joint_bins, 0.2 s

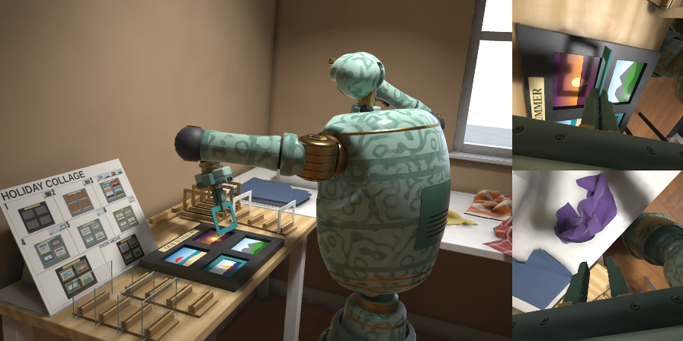R joints 104 84 -55 129 -137 162 -94, 321 -370 306, -1 1 -100, -96 29 1, 26. L joints 105 39 -103 93 -103 109 -56, 468 192 111, -37 -6 -93, -88 -29 37, 2. Torso joints 252. Base. Camera -608 1219 605, 65 -72 -24, -73 -68 6

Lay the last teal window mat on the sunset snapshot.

128 128 128 128 128 128 128 60 129 135 123 124 130 134 116 0 128 128 128 128
